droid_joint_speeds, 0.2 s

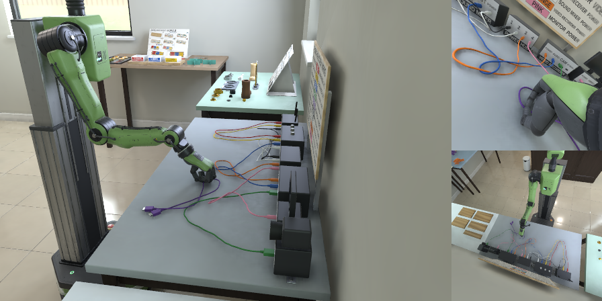R joints 16 1 81 -58 1, 583 -160 -4, 2 0 -100, 100 -2 2, 0, tips 18 38 107, 19 51 108, 7 44 68, -10 41 61. Torso joints 763. Base. Camera 914 -1302 663, -19 89 -41, 98 21 0

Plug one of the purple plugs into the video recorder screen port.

[0.00, 0.00, 0.01, -0.01, 0.00, 1.00, 0.000, 0.000, 0.000, 0.000, 0.000, 0.000, 0.000, 0.000, -0.010, 0.000, 0.003, -0.008, 0.000, 0.000, 0.000, 0.00]
